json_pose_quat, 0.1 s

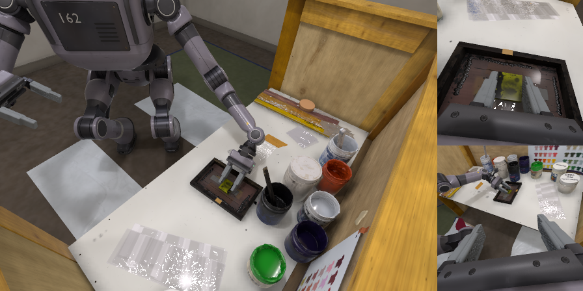R 439 -63 333, 16 85 -51, 98 -20 -3, 94. L 511 445 24, 62 -54 -57, -66 -75 0, 45. Camera 912 361 709, -65 7 -75, 7 100 3
{"right": {"position": [0.439, -0.063, 0.333], "rotation": [0.323, -0.678, -0.543, -0.376], "gripper": 0.094}, "left": {"position": [0.511, 0.445, 0.024], "rotation": [0.162, 0.828, -0.315, 0.434], "gripper": 0.045}}

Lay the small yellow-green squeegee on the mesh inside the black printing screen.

{"left": {"position": [0.510, 0.445, 0.022], "rotation": [0.160, 0.829, -0.317, 0.433], "gripper": 0.066}}
